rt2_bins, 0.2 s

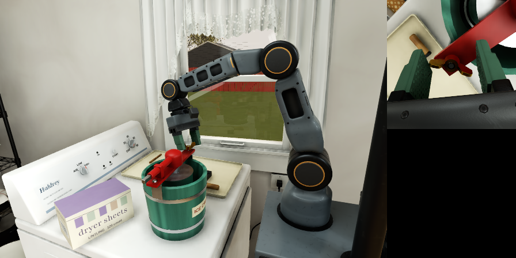R 450 23 232, -31 18 -94, 49 87 0, 54. Base. Camera 138 698 525, 38 -87 -31, -92 -39 -4

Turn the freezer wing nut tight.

0 128 126 127 120 109 210 108 128 128 128
